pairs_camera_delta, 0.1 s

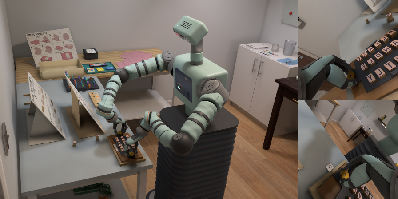R -166 184 1695, -6 89 44, 83 -20 51, 21, tips 12 22 105, 21 56 105, 5 56 106. L -91 268 1533, -5 90 44, 85 -19 50, 21, tips 13 -22 105, 21 -54 106, 5 -56 106. Base. Camera 970, 5 -90 -44

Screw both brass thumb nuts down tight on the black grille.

R: position x=+0 y=+0 z=+0 rotation rx=-0.8 ry=+14.3 rz=+7.0 grip=-17 thumb thumb_x=+2 thumb_y=+16 thumb_z=-4 index index_x=-1 index_y=-7 index_z=-2 middle middle_x=+0 middle_y=-6 middle_z=-3 | L: position x=+0 y=+2 z=+0 rotation rx=-0.8 ry=+14.1 rz=+6.9 grip=-17 thumb thumb_x=+1 thumb_y=-14 thumb_z=-4 index index_x=-2 index_y=+6 index_z=-3 middle middle_x=+0 middle_y=+7 middle_z=-3
